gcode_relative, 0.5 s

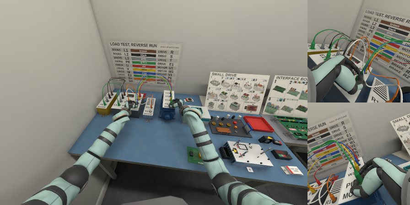R 629 -187 150, 59 70 -40, 77 -64 1, 10, tips 14 24 90, 14 55 92, 6 36 62. L 687 41 119, 57 -75 -34, -79 -61 0, 0, tips 15 -31 90, 16 -44 92, 6 -37 58. Base. Head -7 36. Camera 133 -11 603, 74 -10 -66, -12 -99 1

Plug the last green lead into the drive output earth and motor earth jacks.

T1 G91 G1 X-0.3 Y0.0 Z0.2 A0.0 B0.0 C0.0 S9.9
T2 G91 G1 X0.7 Y-0.4 Z-7.5
T2 M100 (thumb) 1.1 -4.3 -3.9
T2 M100 (index) 1.1 4.5 -4.8
T2 M100 (middle) 0.1 -0.1 -2.5
